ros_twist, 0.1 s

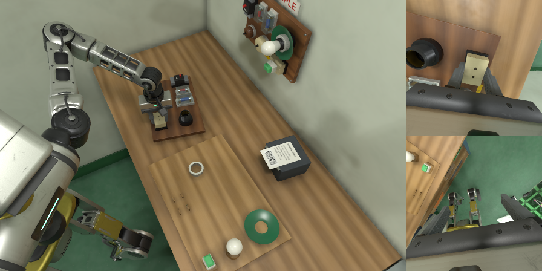R 352 -196 331, 0 0 -100, 0 -100 0, 110. L 177 486 48, 0 0 -100, -90 -43 0, 40. Base. Camera 499 -152 933, -13 55 -82, 98 22 -1

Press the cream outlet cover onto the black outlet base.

right_twist: {linear: {x: 0.000, y: 0.000, z: 0.000}, angular: {x: 0.00, y: 0.00, z: 0.00}}
right_gripper: {position: 0.110}
left_twist: {linear: {x: 0.001, y: 0.001, z: -0.034}, angular: {x: 0.00, y: 0.00, z: 0.00}}
left_gripper: {position: 0.030}
cmd_vel: {linear: {x: 0.000, y: 0.000}, angular: {z: 0.00}}
